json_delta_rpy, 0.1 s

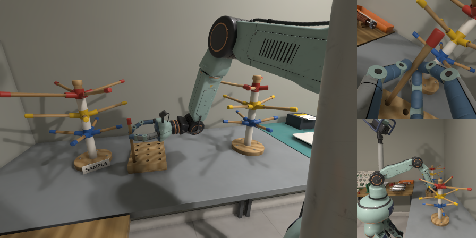R 445 411 149, -15 99 -5, 99 15 -1, 9, tips 0 -17 148, 8 6 148, -9 6 148. Base. Camera -135 335 401, 93 -16 -33, -18 -98 -2

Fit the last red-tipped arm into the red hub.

{"arm": {"position": {"x": -3.8, "y": -2.8, "z": 12.5}, "rotation": {"roll": -0.1, "pitch": -1.0, "yaw": 0.9}, "grip": 0.00}}
